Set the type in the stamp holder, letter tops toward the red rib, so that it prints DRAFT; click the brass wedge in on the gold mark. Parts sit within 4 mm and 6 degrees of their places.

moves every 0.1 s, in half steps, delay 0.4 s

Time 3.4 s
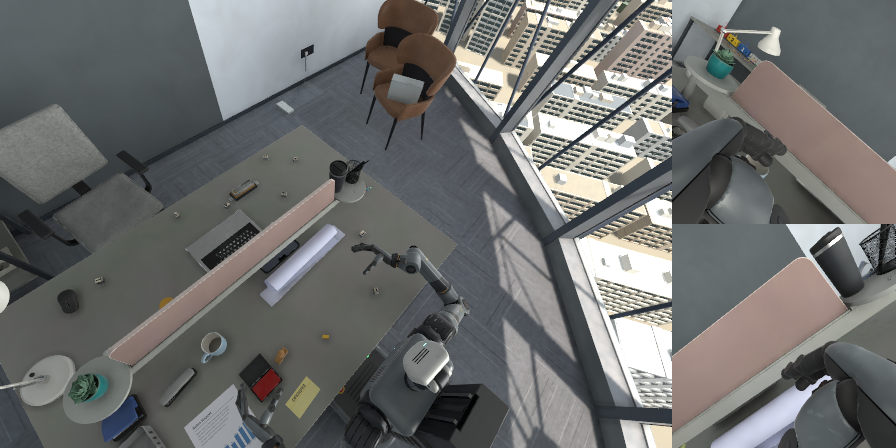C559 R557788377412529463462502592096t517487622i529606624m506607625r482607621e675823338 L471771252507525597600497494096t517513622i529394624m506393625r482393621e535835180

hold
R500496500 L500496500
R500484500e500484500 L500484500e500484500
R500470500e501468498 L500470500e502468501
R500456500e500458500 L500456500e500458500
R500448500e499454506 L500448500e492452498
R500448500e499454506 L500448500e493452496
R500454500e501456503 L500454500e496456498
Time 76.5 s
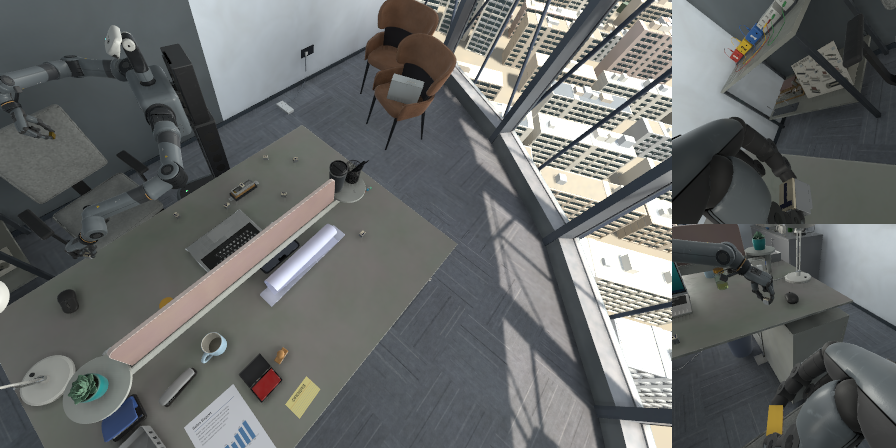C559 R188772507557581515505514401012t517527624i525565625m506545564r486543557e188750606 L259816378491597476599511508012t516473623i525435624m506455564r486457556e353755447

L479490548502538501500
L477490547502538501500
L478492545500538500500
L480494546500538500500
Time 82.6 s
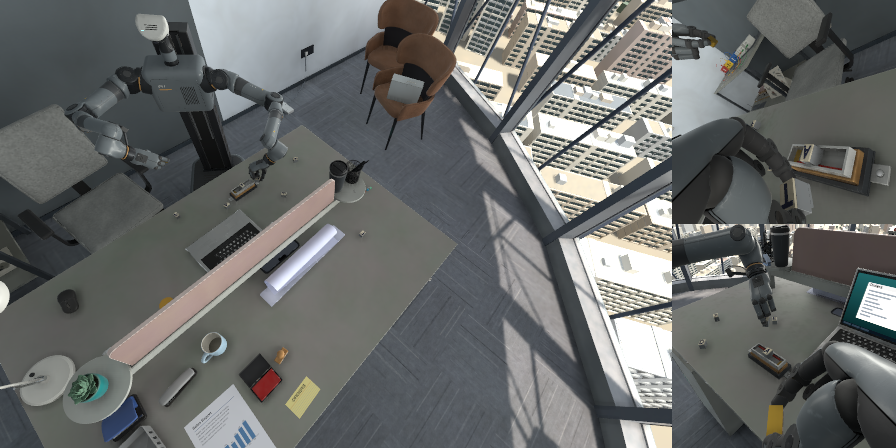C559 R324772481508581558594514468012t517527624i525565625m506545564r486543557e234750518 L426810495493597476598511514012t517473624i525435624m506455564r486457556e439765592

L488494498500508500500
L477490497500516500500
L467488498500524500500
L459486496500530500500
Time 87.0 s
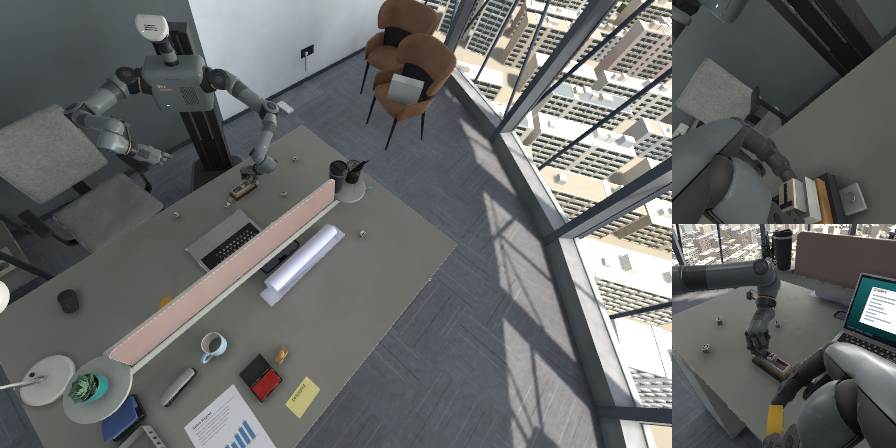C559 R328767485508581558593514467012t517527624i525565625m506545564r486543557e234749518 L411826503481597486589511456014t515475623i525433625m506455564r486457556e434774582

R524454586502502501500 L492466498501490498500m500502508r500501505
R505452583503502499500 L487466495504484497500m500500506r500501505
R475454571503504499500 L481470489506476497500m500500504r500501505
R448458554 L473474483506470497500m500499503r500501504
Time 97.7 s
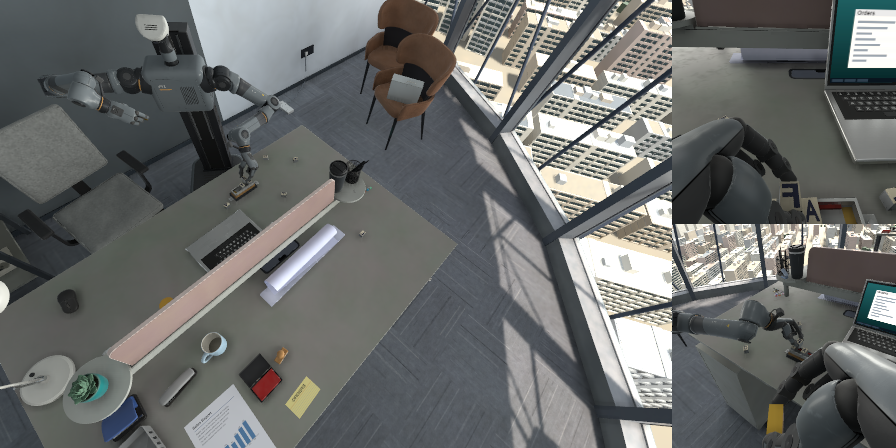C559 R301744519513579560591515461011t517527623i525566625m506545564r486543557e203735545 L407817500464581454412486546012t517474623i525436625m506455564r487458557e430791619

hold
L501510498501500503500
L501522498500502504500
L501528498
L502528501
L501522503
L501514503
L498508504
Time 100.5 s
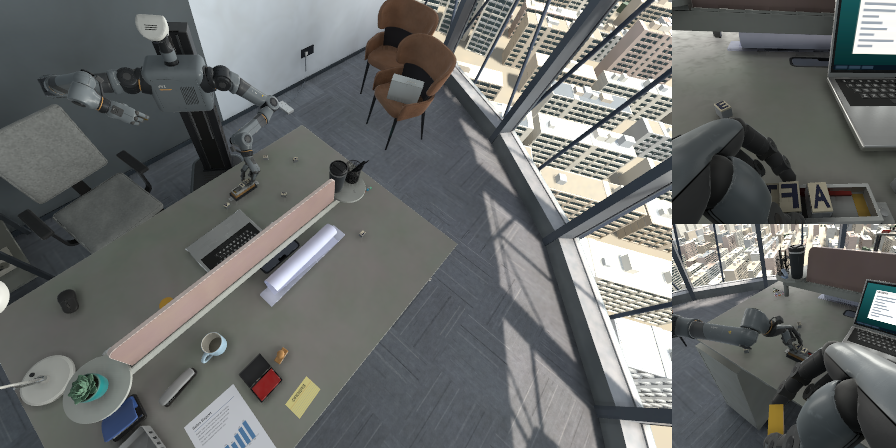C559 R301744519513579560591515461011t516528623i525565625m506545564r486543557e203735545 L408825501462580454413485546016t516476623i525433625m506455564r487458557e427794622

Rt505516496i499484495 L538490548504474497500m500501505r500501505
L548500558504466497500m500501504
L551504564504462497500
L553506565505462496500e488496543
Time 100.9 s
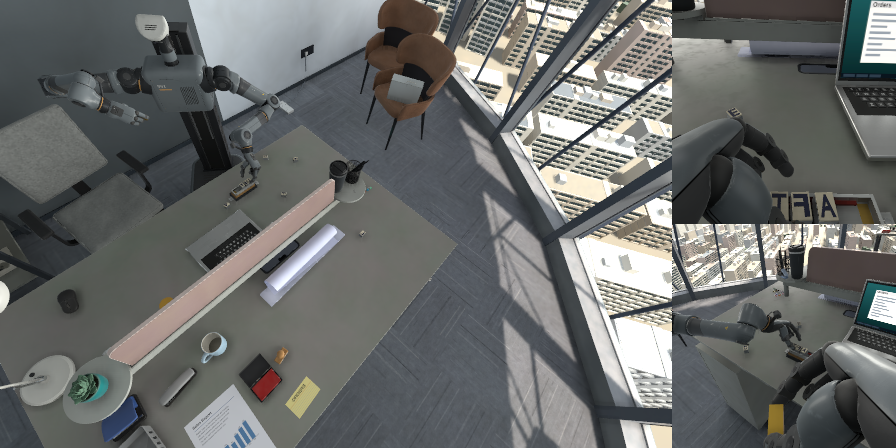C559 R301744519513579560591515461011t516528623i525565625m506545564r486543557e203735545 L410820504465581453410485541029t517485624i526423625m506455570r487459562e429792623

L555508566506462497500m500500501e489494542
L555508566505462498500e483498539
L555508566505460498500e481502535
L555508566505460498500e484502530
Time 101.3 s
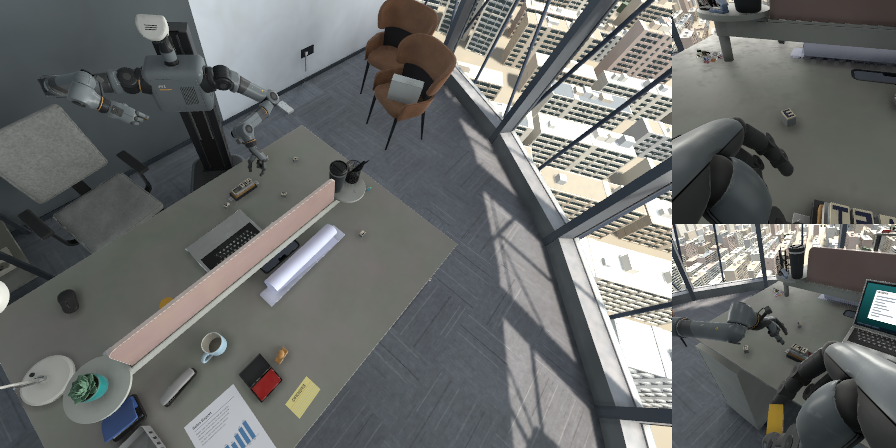C559 R301744519513579560591515461012t517527623i525565625m506545564r486543557e203735545 L420819514477582448403486521029t517485624i526423625m506457574r487460566e426791632

L555508566507460499500e483504527
L556508565507460499500e483504523
L556508565507460499500e484504521
L556510565507462499500e485506519
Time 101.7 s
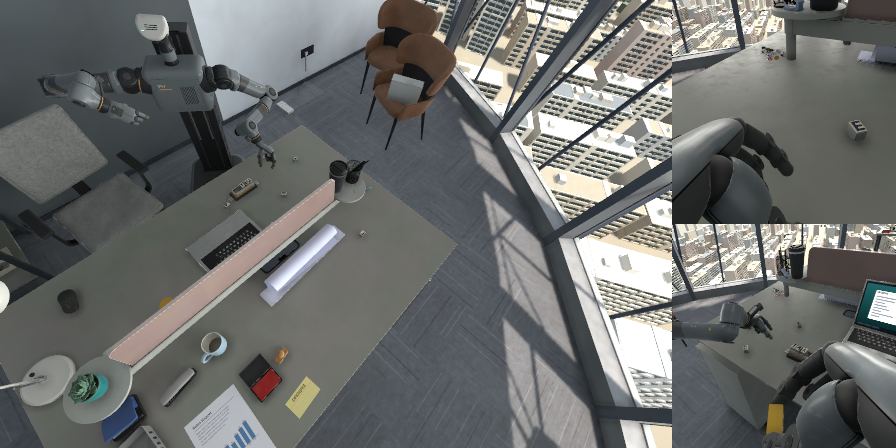C559 R301744519513579560591515461012t517527623i525565625m506545564r486543557e203735545 L434821530495585447402487489029t517485624i526423625m506457575r487460566e423791641

L556508565506462501500e485508515
L554508564506462501500e485508510
Rt502516496 L551506557504464500500e490506506
L542506548504470500500
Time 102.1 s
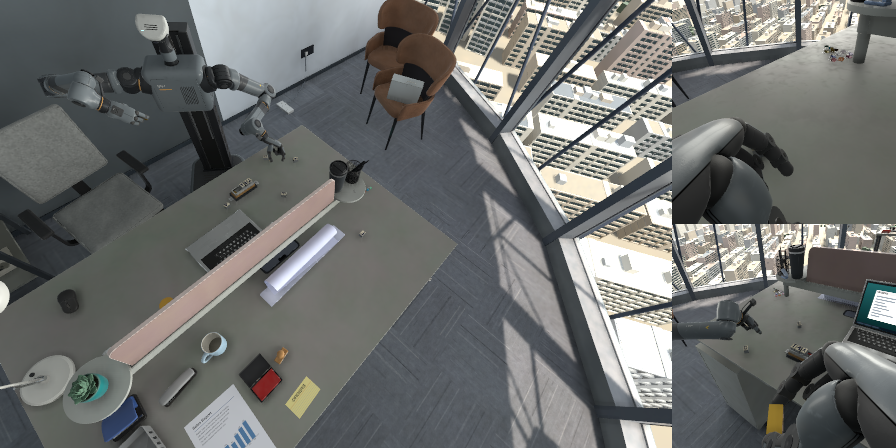C559 R301744519513579560591515461012t517527623i525565625m506545564r486543557e203735545 L446823544510587452409488460029t517485624i526423625m506457575r487460566e419791646

L529504534504478500500
L518502521503486499500
L509500509
L503500504
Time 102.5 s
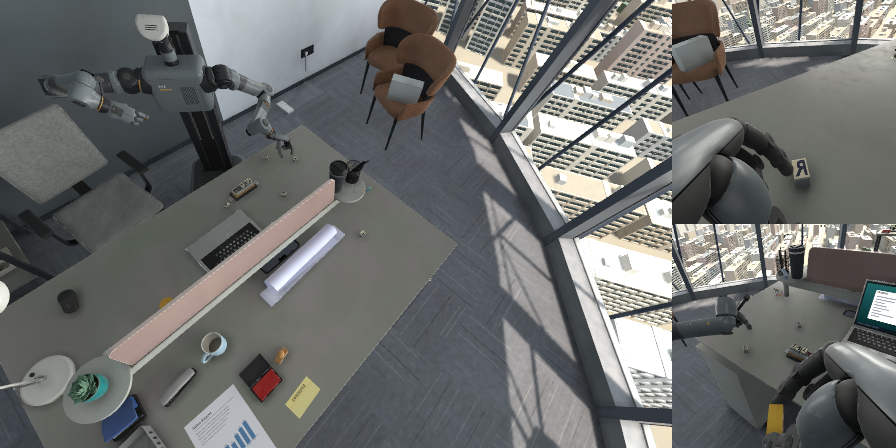C559 R301744519513579560591515461011t517527623i525565625m506545564r486543557e203735545 L458825557521589459423489437029t517485624i526423625m506457575r487460566e416793649

L500500500
hold
hold
hold
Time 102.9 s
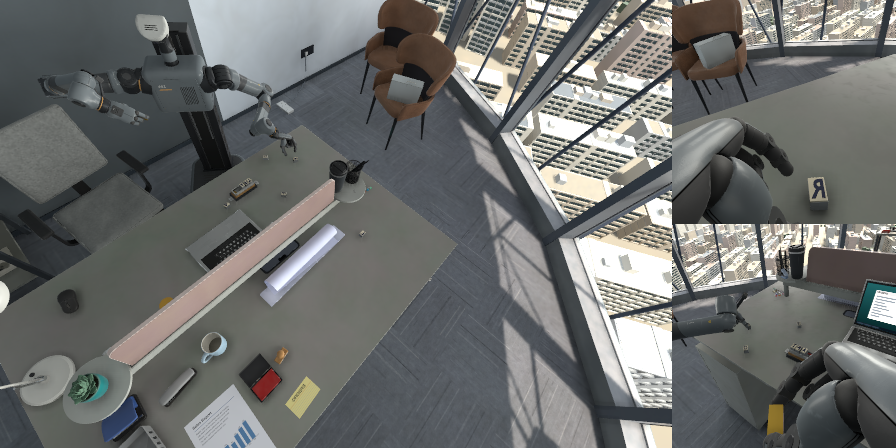C559 R301744519513579560591515461011t516527623i525565625m506545564r486543557e203735545 L462825562524590463429490431029t517485624i526423625m506457575r487460566e415794649

L506502497t500499500
L515506494500502500500t500495500i499505500m500500499
L525510488502504501500t500498500i500502500m500499500
L533514486502506501500t500496500i500503500
L530518487t500491499i499508499m500500498r500500498
L524520490500504500500t500498500i500503500m500501500r500500501
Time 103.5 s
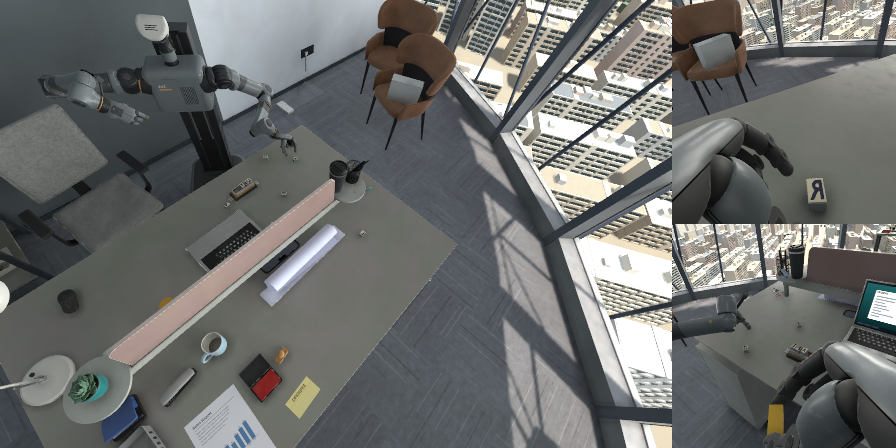C559 R301744519513579560591515461011t516527623i525565625m506545564r486543557e203735545 L462826561524590463428490431028t517485624i526423625m506457575r487460566e416794649

L513520493t500502500i500499500r500500501e504496497
L504520497m500500501e502496501
L500516500
L499512502
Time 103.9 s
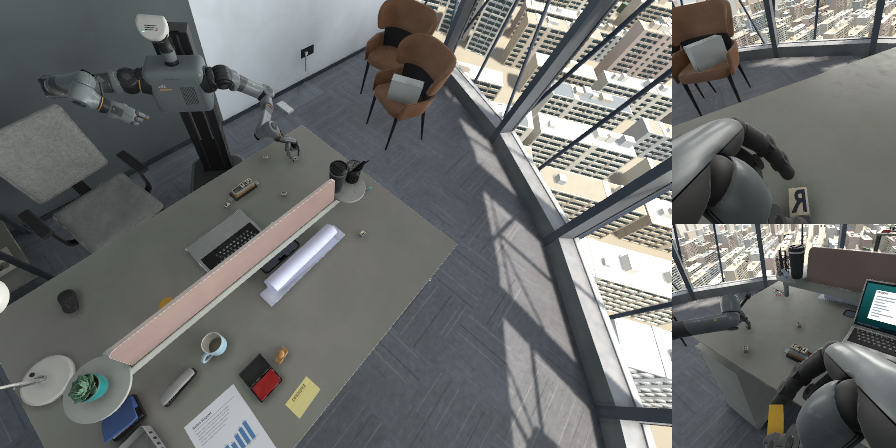C559 R301744519513579560591515461011t516527623i525565625m506545564r486543557e203735545 L468828559522590463426491433022t517480623i526427625m506456575r487460566e417794646

hold
hold
hold
Lt500494500i500504500
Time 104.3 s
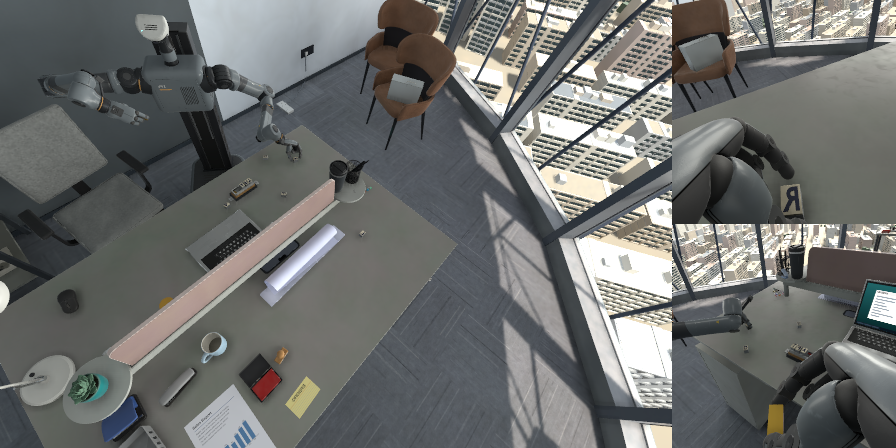C559 R301744519513579560591515461011t516527623i525565625m506545564r486543557e203735545 L470833558522590463426491434024t517481623i526426625m506456575r487460567e418793646

hold
Li500504500
Rt504516496 Lt500496500i500504500
Lt500496500i500504500
Li500504500
Lt500499500i500502500
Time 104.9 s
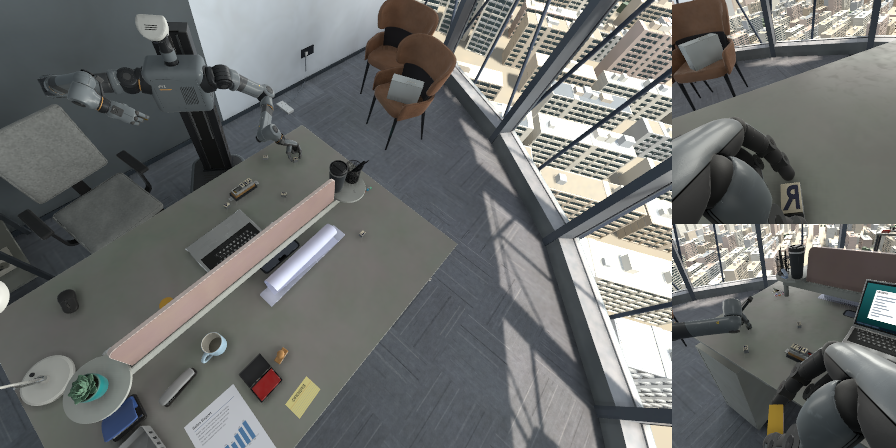C559 R301744519513579560591515461011t516527623i525565625m506545564r486543557e203735545 L470833558522590463426491434021t517479624i526428625m506456575r487460567e418793646

Lt501495499i500505499r500500499
Lt501489497i499510497m500500497r500500497
Lt501485496i499515495
L500496500m500500497r500500497
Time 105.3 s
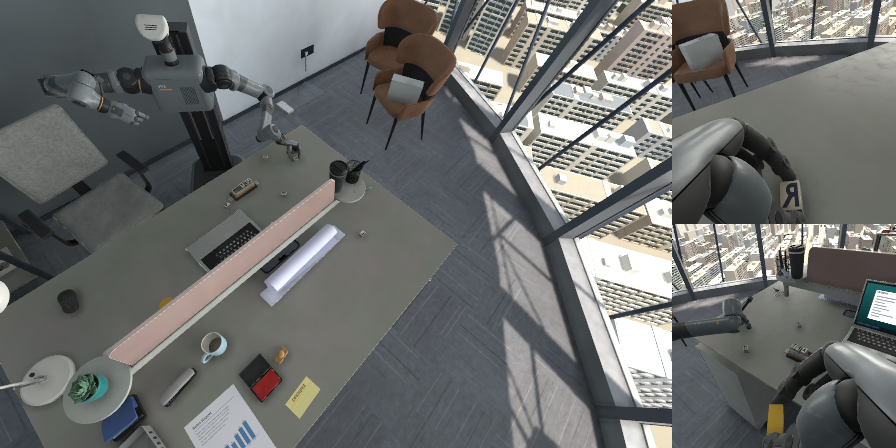C559 R301744519513579560591515461011t517527623i525565625m506545564r486543557e203735545 L469833558522590463426491434013t517474624i525433625m506456575r487460567e418793646

L500490500t502485496i499515495m500500497r500500497
L497480496500502500500m500500497r500500497
L491468491500504500500t504485496i499514496m500500497r500500497
L480462482500510500500m500500497r500500497
L467460468500520500500e512490495
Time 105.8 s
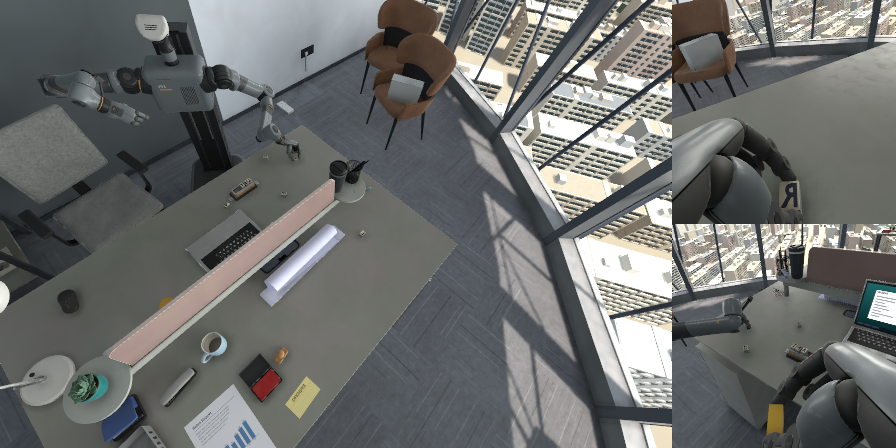C559 R301744519513579560591515461011t517527623i525565625m506545564r486543557e203735545 L469833558522590463426491434011t515472623i525434624m506456572r487460563e418793646

L454462455500526500500m500500497r500499497e516488491
L442466443500532500500e520490484
L434472437499536502500i499515495m500500497e520492479
L433474434499538502500m500499498r500499499e521492475
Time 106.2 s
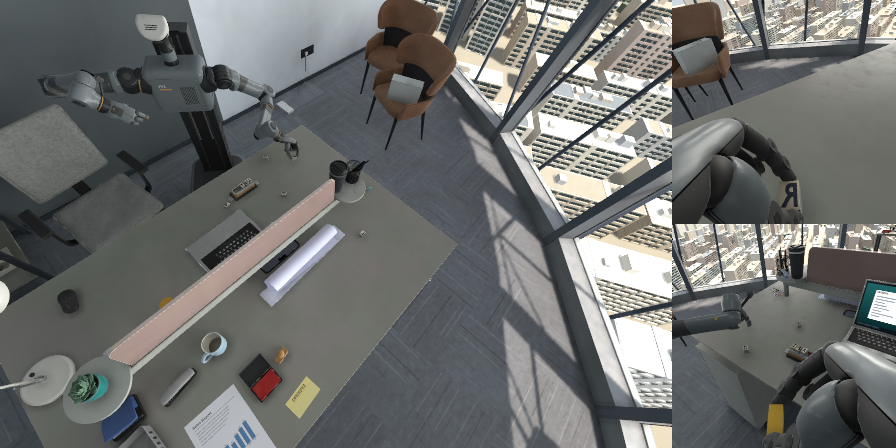C559 R301744519513579560591515461011t517527623i525565625m506545564r486543557e203735545 L466826555520590461422491438010t516472623i525434625m506456568r487460560e418793646

L433476434500538500500e519492469
L433478434500538500500e520494463
L432480433499538502500e522494460
L430484432499538502500
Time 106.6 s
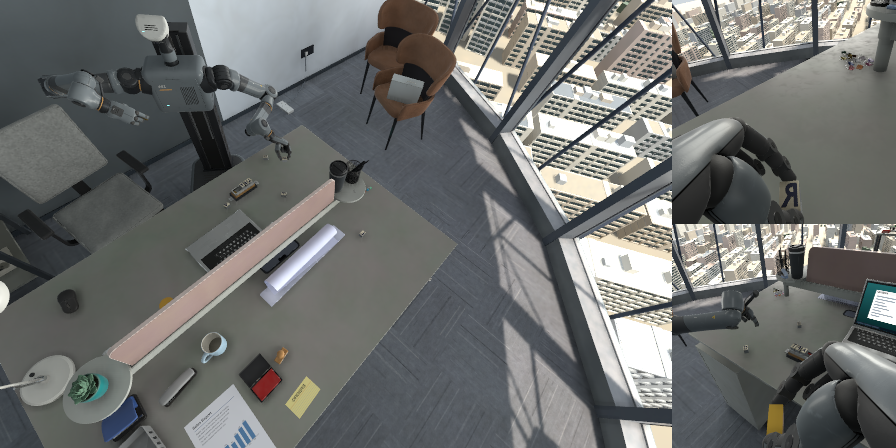C559 R301744519513579560591515461011t517527623i525565625m506545564r486543557e203735545 L453819542510590457409490459011t516472623i525434625m506456565r487459557e423791642

L433488431500538500500
L433490431500538500500
L431492430499538502500
L431494430499538502500e510498444
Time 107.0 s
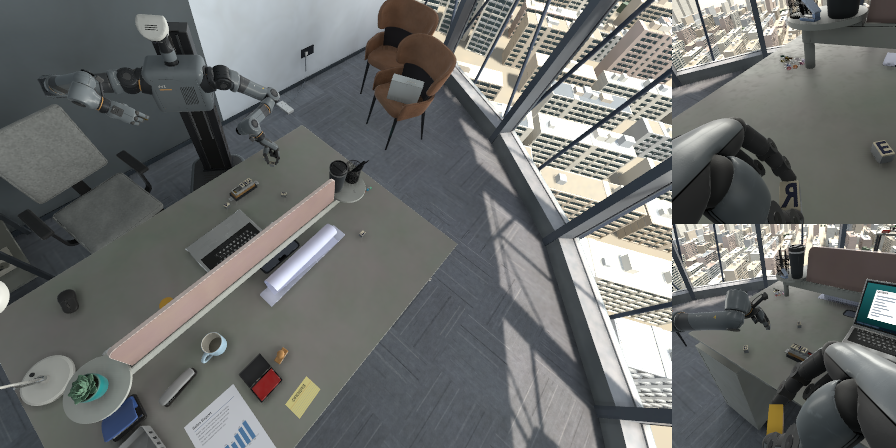C559 R301744519513579560591515461011t517527623i525565625m506545564r486543557e203735545 L438815528497590457401490486011t516472623i525434624m506455564r487458557e427789634

L431498430499536502500e509498441
L432502433499536502500
L439506440499532502500
L452510451499526502500
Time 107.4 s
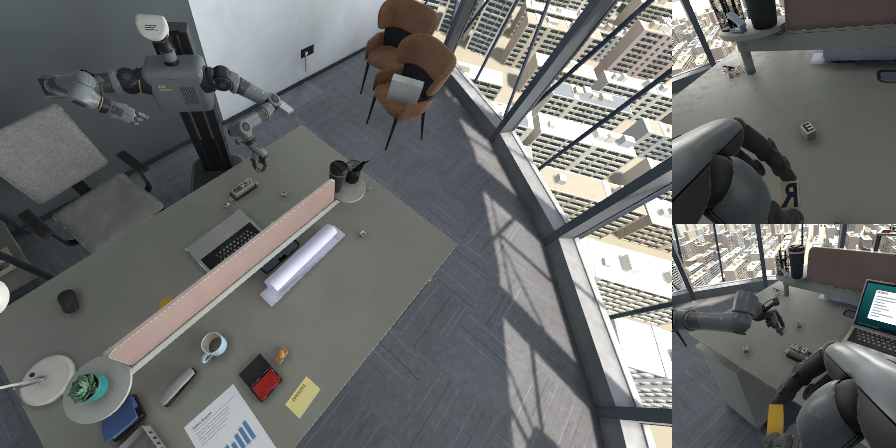C559 R301744519513579560591515461011t517527623i525565625m506545564r486543557e203735545 L422813513485590459401491514011t516472623i525434624m506455564r487458557e430789622

L468512467500518500500
L483512481500510500500
L494508494
L498504499497502501500
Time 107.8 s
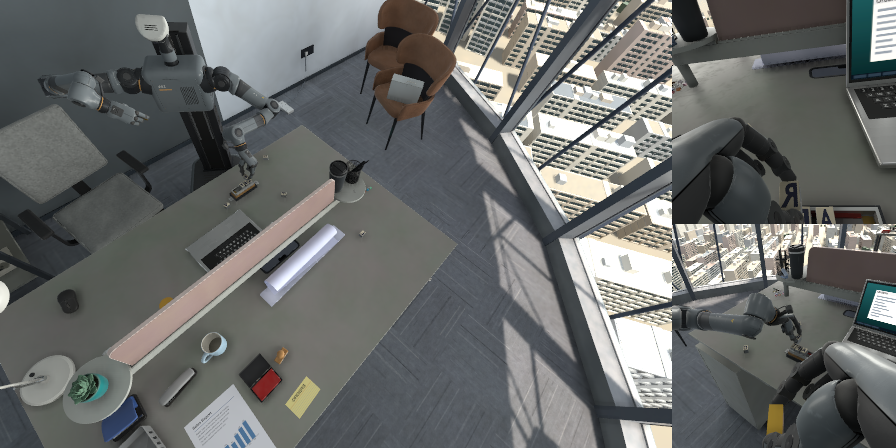C559 R301744519513579560591515461011t517527623i525565625m506545564r486543557e203735545 L410813501477590464407490536011t516472623i525434624m506455564r487458557e431790609

Lt505486496r500499500
hold
hold
hold
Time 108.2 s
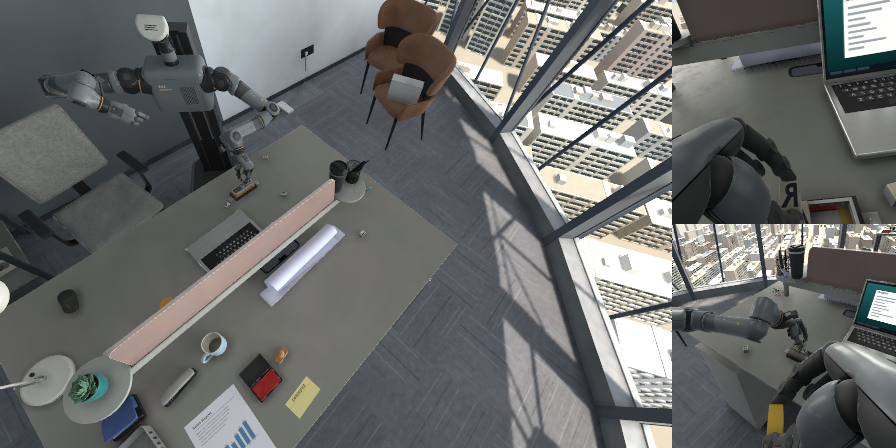C559 R301744519513579560591515461011t517527623i525565625m506545564r486543557e203735545 L405816496473590466411490544011t516472623i525434624m506455564r487458557e430791605

hold
L502500501
hold
Lt502485496
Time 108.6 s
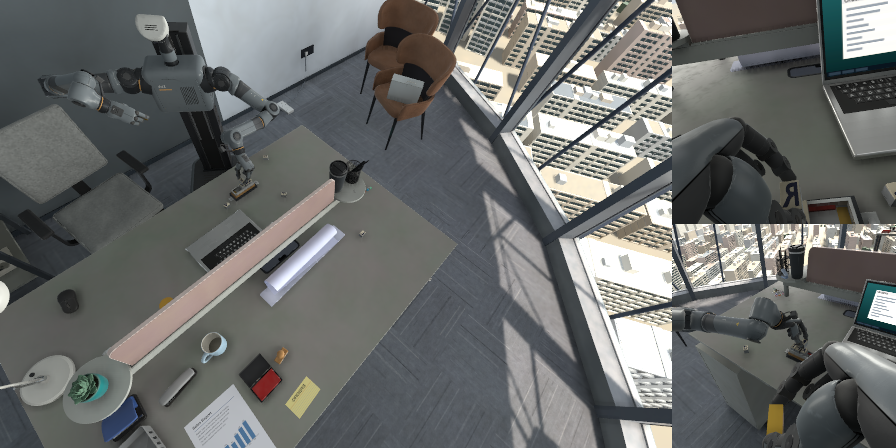C559 R301744519513579560591515461011t517527623i525565625m506545564r486543557e203735545 L405816496473590465411490544011t518473623i525434624m506455564r486457557e430791606

hold
hold
L484510487501500498500
L470518475501502498500
L470518475
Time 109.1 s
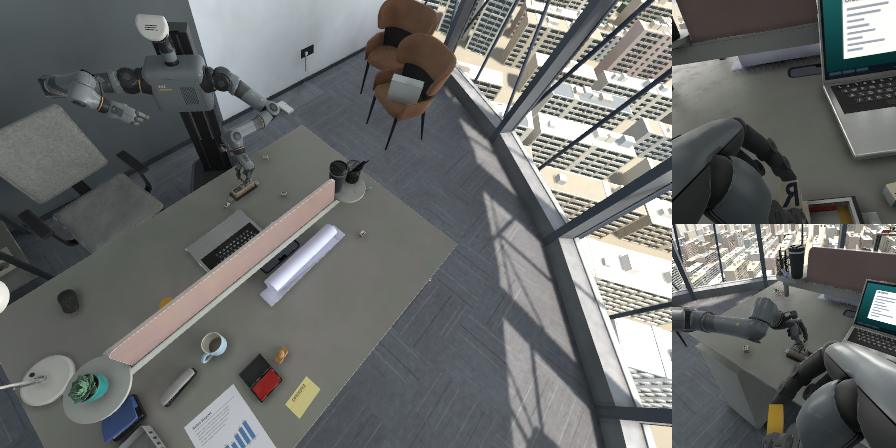C559 R301744519513579560591515461011t517527623i525565625m506545564r486543557e203735545 L405816496473590465411490544011t517473623i525434624m506455564r486457557e430791606

L482514483501502498500
L492516493
L498522499e499500502
L501522503
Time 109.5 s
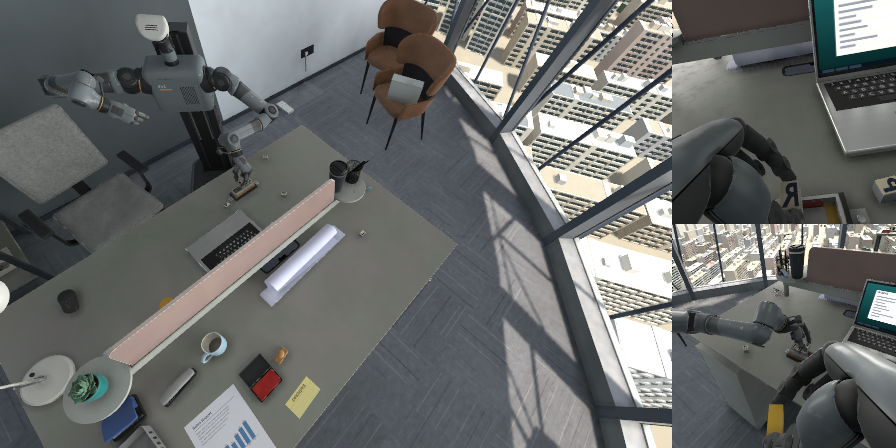C559 R301744519513579560591515461011t517527623i525565625m506545564r486543557e203735545 L401818493473590466411491545011t517472623i525434624m506455564r486457557e429793602

L501514503
L498508504
L495504504
L498504504
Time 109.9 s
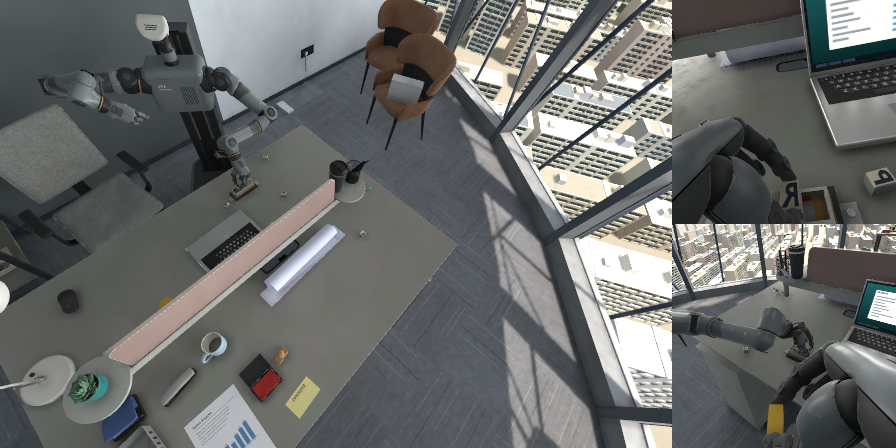C559 R301744519513579560591515461011t517527623i525565625m506545564r486543557e203735545 L399823492474591467411491546011t517472623i525434624m506455564r486457557e427794600

L500508504
L501510503
L503508504
L504506505
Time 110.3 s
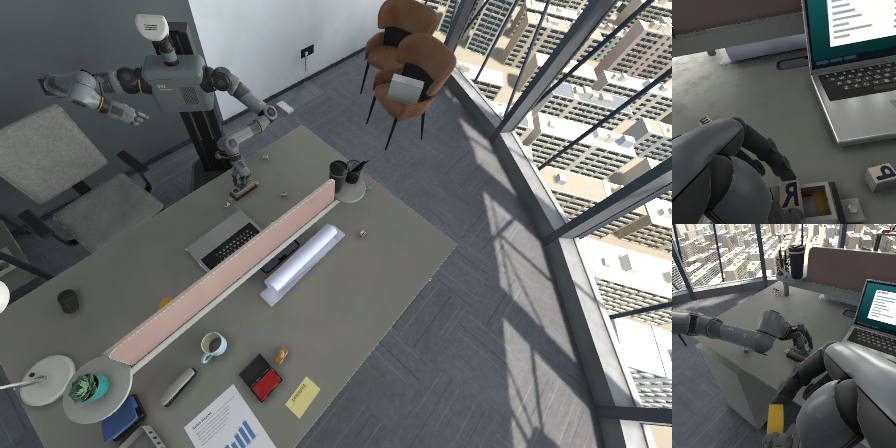C559 R301744519513579560591515461011t517527623i525565625m506545564r486543557e203735545 L399824492474590466411492545011t517472623i525434625m506455564r486457557e427794601

L506502506
L505502507
L505502507
L505502507
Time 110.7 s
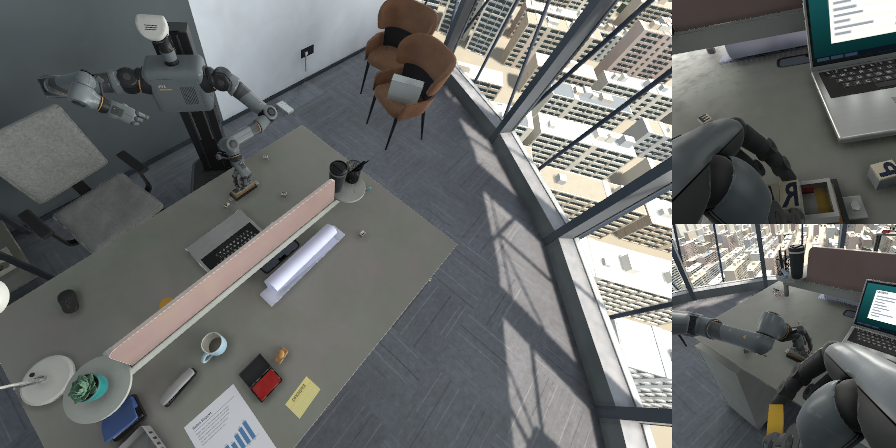C559 R301744519513579560591515461011t517527623i525565625m506545564r486543557e203735545 L400826492474590466411491545011t517472623i525434625m506455564r486457557e427795602

L504504505
hold
hold
hold
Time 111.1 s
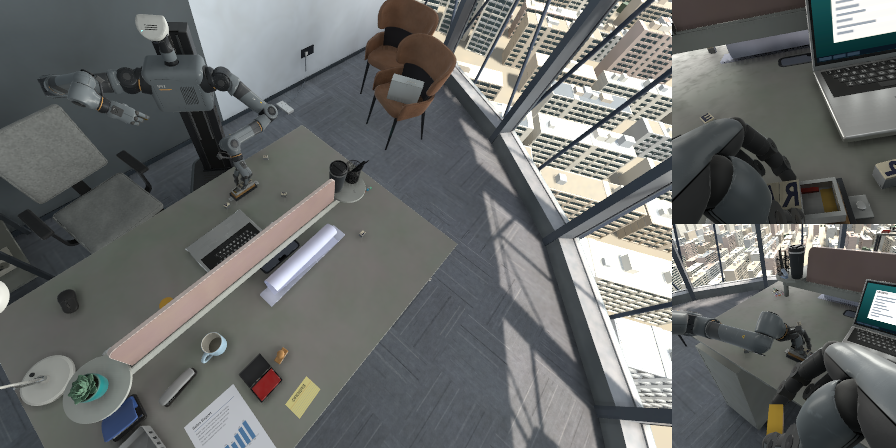C559 R301744519513579560591515461011t517527623i525565625m506545564r486543557e203735545 L401826493474590466411491546011t517472623i525434625m506455564r486457557e428794604

Lt501493498i500508498
L502500501t500499500i500500501
L502498501t500501500i500499500
L500496500t500501500i500498500
L500492500t500502500i500498499
L500486500t500503500i500498500
L500476500t500509500i501492500m500501504r500501504
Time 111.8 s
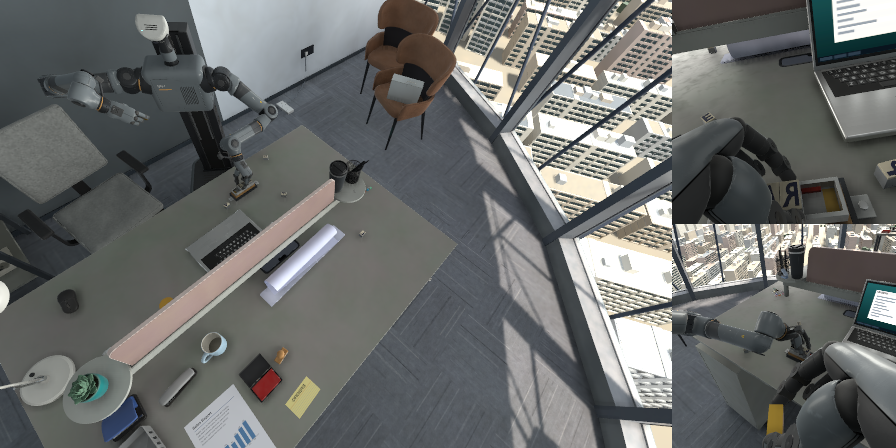C559 R301744519513579560591515461011t517527623i525565625m506545564r486543557e203735545 L401826494474590466412491546012t517473623i525433625m506455564r486457557e428794604

L501470503500504500500t500509500m500501507r500501505
L503462504500510500500i501494500m500502508r500501505
L504456505500518500500i500497500m500500506r500501505e522470510
L509456512500526500500t500502500m500500504r500501504
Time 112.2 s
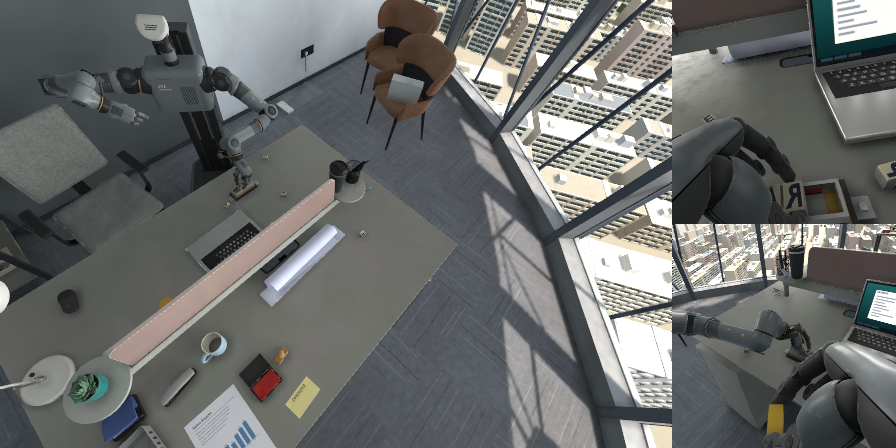C559 R301744519513579560591515461011t517527623i525565625m506545564r486543557e203735545 L401824494474591466411491546016t517475623i526431625m506455564r486457557e428794604

L513460518501534503500m500499503r500501504
L516466525501538503500
L519468528500538500500
L519474531500538500500
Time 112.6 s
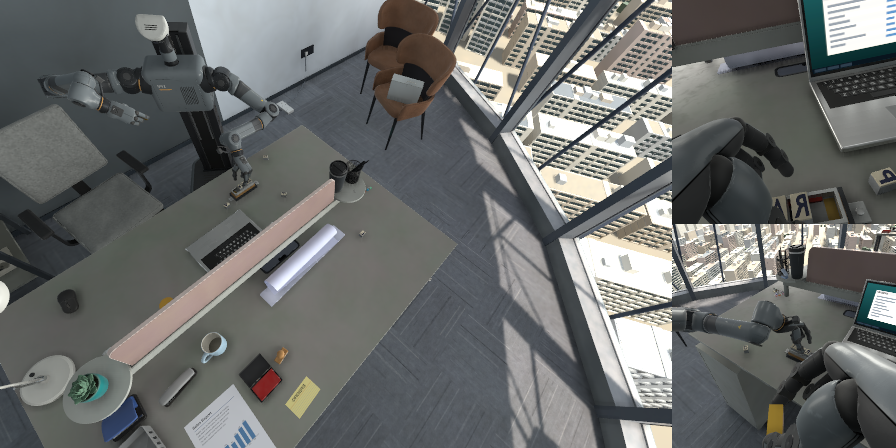C559 R301744519513579560591515461011t517527623i525565625m506545564r486543557e203735545 L401818494472590468414491550027t517484623i526424625m506457571r487458562e431790605

L520478534500538500500
L521482537500538500500
L523486537500538500500
L523490537500538500500
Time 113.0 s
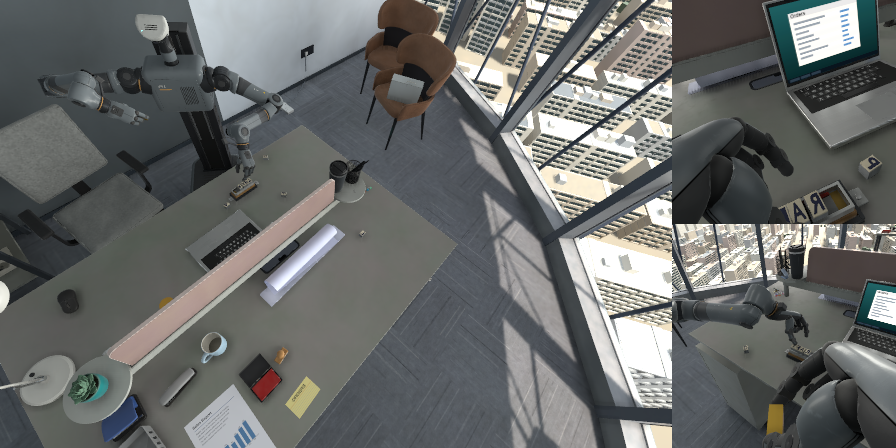C559 R301744519513579560591515461011t517527623i525565625m506545564r486543557e203735545 L405809500464590477432491572029t517485623i526423625m506456575r487459566e436781614

L522494539500538500500
L522496539502540501500
L522498539502540501500
L522500539502540501500
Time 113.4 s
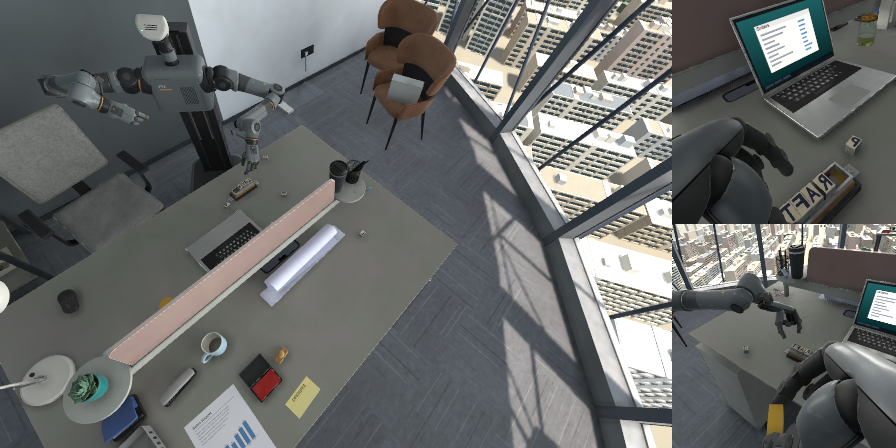C559 R301744519513579560591515461011t517527623i525565625m506545564r486543557e203735545 L409805508459590488455491589029t517485623i526423625m506456575r487459566e438773624

L522502539500538500500
L520504538500538500500
L519506540502540501500
L520508538502540501500
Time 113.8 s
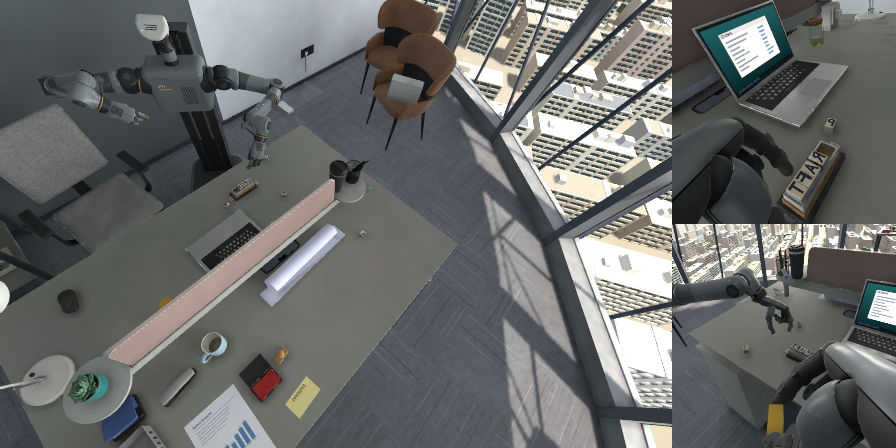C559 R301744519513579560591515461011t517527623i525565625m506545564r486543557e203735545 L414804517457590500482491598029t517485623i526423625m506456575r487459566e437770630

L520510538500540500500
L520514538500540500500
L518514537502538501500
L518516537503538499500
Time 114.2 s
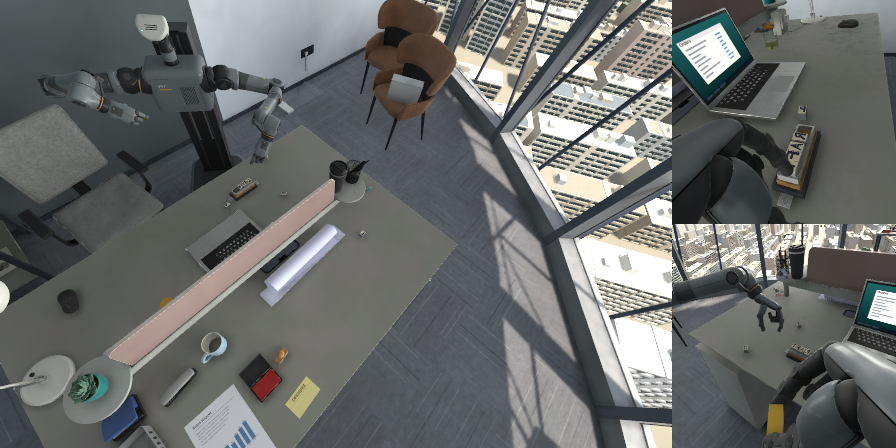C559 R301744519513579560591515461011t517527623i525565625m506545564r486543557e203735545 L418805524458590511507491599029t517485623i526423625m506456575r487459566e436772632

L518520537501540498500
L518522535500538500500
L516524534500538500500
L514526533500538500500
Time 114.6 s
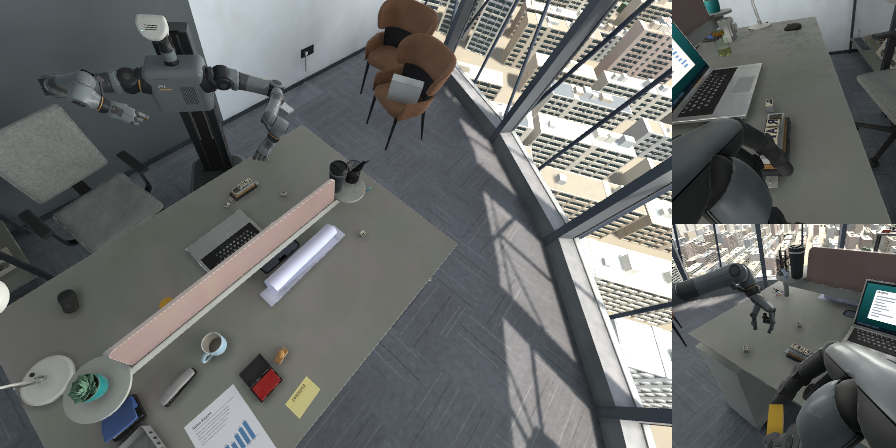C559 R301744519513579560591515461011t517527623i525565625m506545564r486543557e203735545 L423807533463590522535491593029t517485623i526423625m506456575r487459566e436773631

L513528530501538498500
L511534526503538499500
L509536521502538501500
L507536517500534500500
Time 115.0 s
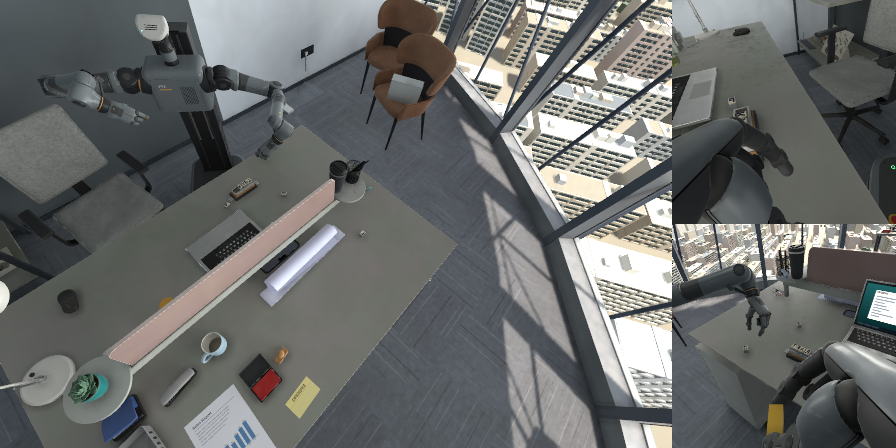C559 R301744519513579560591515461011t517527623i525565625m506545564r486543557e203735545 L427812542472590533563491577029t517485623i526423625m506456575r487459566e437774629

L504532514501530498500
L502524508501522498500
L501514503500514500500
L499508502
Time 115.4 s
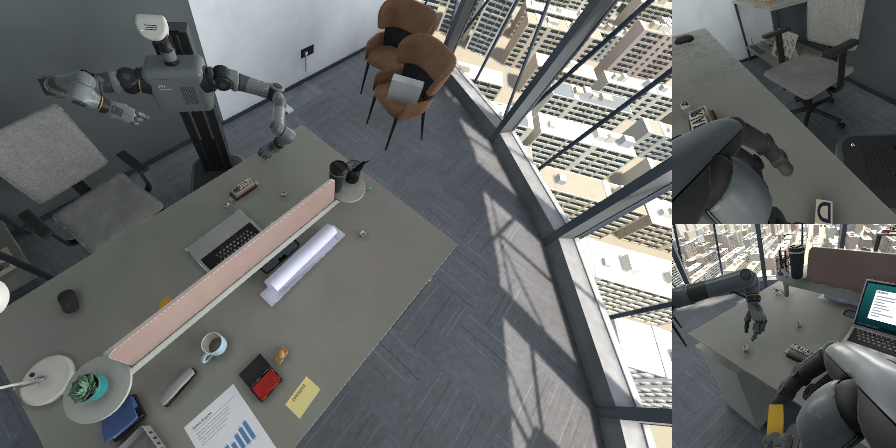C559 R301744519513579560591515461011t517527623i525565625m506545564r486543557e203735545 L430819548483590540582491556029t517485623i526423625m506456575r487459566e437775625

hold
L500500500
hold
L499500502t500497500i500503500
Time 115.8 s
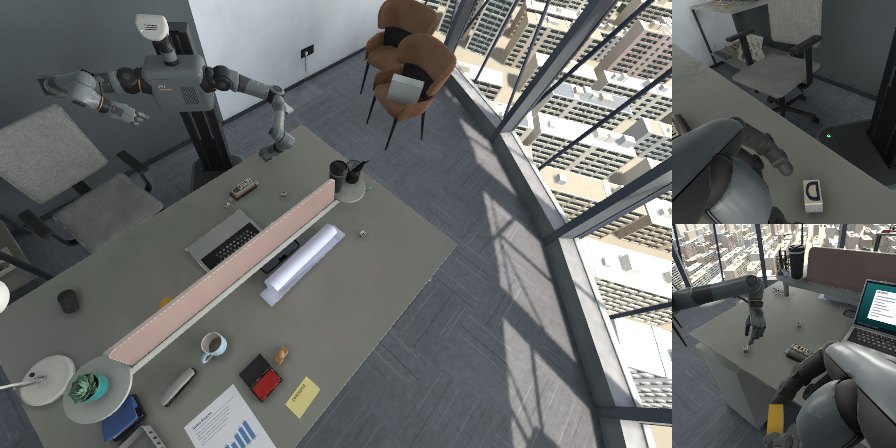C559 R301744519513579560591515461011t517527623i525565625m506545564r486543557e203735545 L431825550490590543590490542029t517485623i526423625m506456575r487459566e437776622

L493504505
L485508510500502500500t500491499i499508499m500500498r500500498e500494512
L477516517500504500500t500499500i500501500m500501500r500501500
L473522520500504500500t500494499i499506499m500500499r500500499
L480526516t499502501i500497501m500500501r500500501
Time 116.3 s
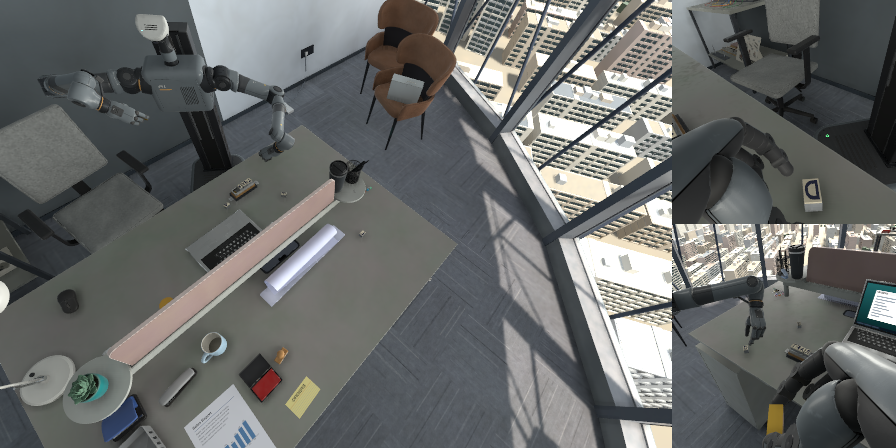C559 R301744519513579560591515461011t517527623i525565625m506545564r486543557e203735545 L431825550490590543591490541029t517485623i526423625m506456575r487459566e437776622

L489526508500502500500t500502501
L495522504r500500501
L499514502i500499500
L500506500
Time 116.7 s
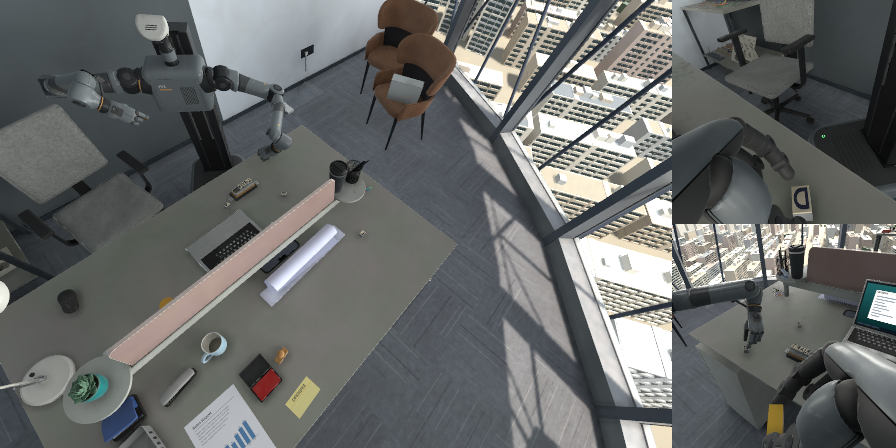C559 R301744519513579560591515461011t517527623i525565625m506545564r486543557e203735545 L427828554491590543592490539021t517479623i526428624m506457574r487460566e437776625

hold
L500500500
hold
Lt500496500i500503500
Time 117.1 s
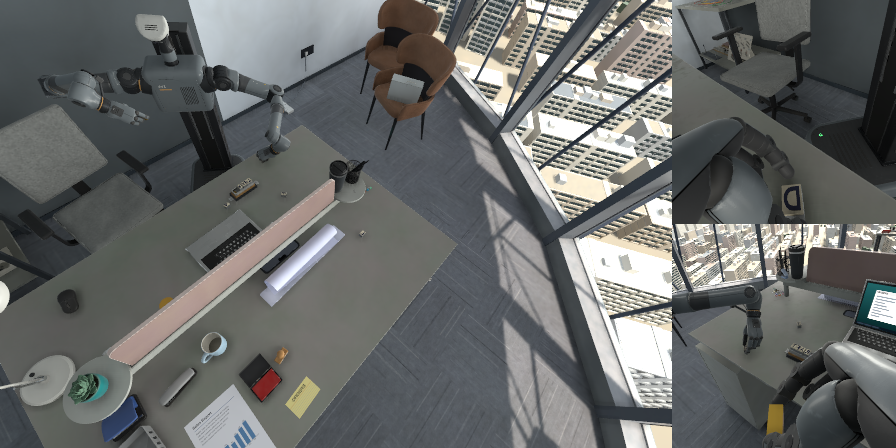C559 R301744519513579560591515461011t517527623i525565625m506545564r486543557e203735545 L425833555492590543592490538024t517481624i526426625m506456575r487460566e436778626

Lt500494500i500506500
Lt500494500
Lt500494500i500506500
Lt500495500i500506500
Lt500495500i500506500
Lt500497499i500504499
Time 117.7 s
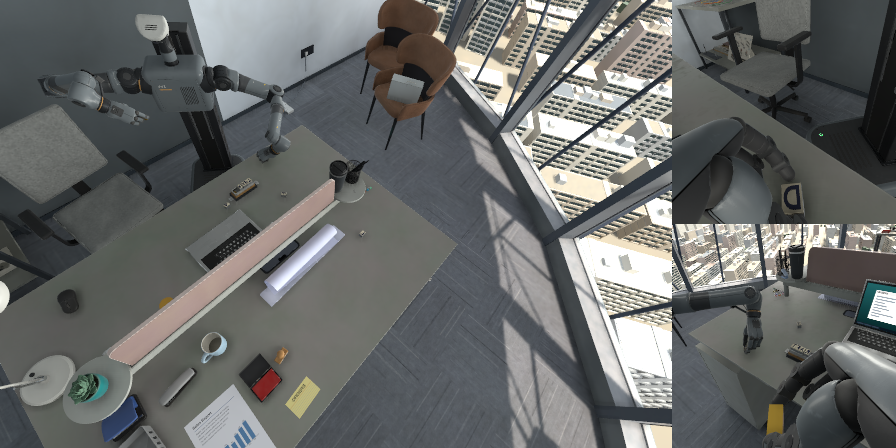C559 R301744519513579560591515461011t517527623i525565625m506545564r486543557e203735545 L425833555492590543592490538018t517478624i526430625m506456575r487460566e436778626

Lt501491497i499509497m500500498r500500498
Lt502485495i499514494m500500497r500500497
Lt502484496i499515495
L500498500t502483496i499515495m500500497r500500497
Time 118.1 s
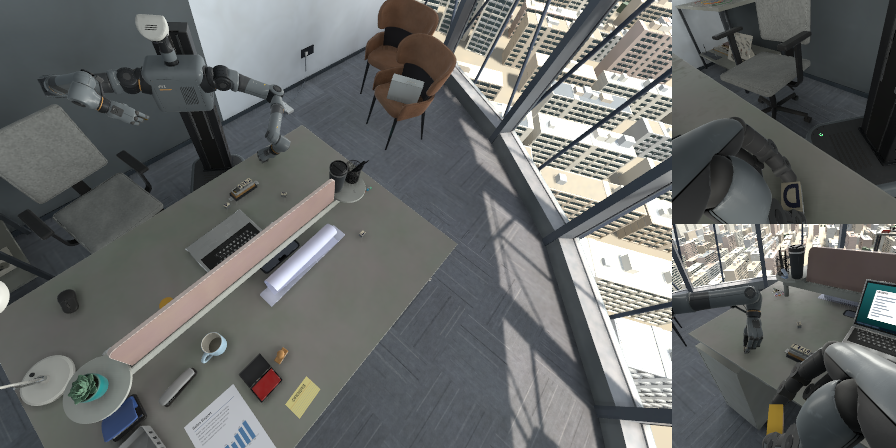C559 R301744519513579560591515461011t517527623i525565625m506545564r486543557e203735545 L425833555492590543592490538013t517474624i525434626m506456575r487460566e436778626

L500492500m500500497r500500497
L500484500t503484496m500500497
L499474497500496500500m500500497r500500497
L499468493500492500500
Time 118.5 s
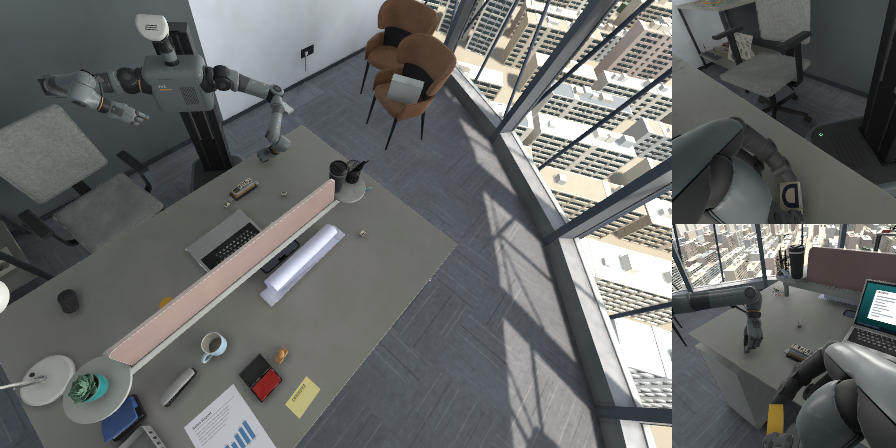C559 R301744519513579560591515461011t517527623i525565625m506545564r486543557e203735545 L425833555492590543592490538011t516473623i525435624m506456572r487460564e436778626

L496466486500484500500t504485496m500500497r500499497
L495468479500474500500
L494476474500466500500m500500497r500499498
L493482471500462500500
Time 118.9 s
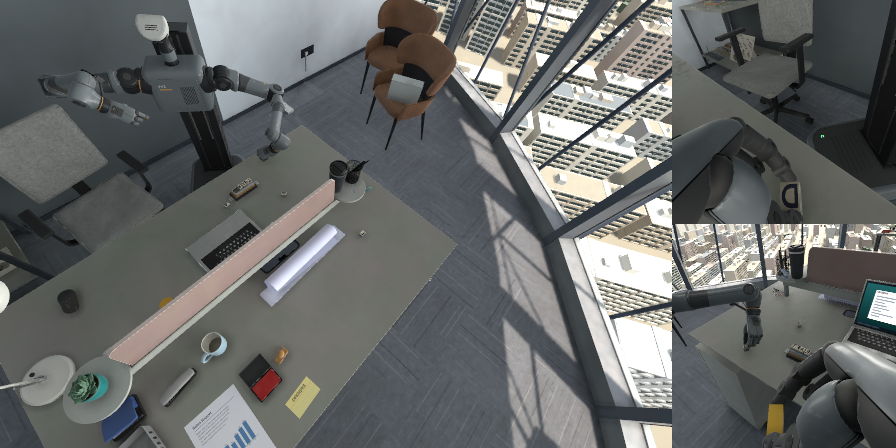C559 R301744519513579560591515461011t517527623i525565625m506545564r486543557e203735545 L425829554491590543591490540011t515473623i525435625m506456568r487460560e436777626

L492484468499462502500
L492484468499462502500m500499499r500499499
L492486468500460500500
L492486468500460500500
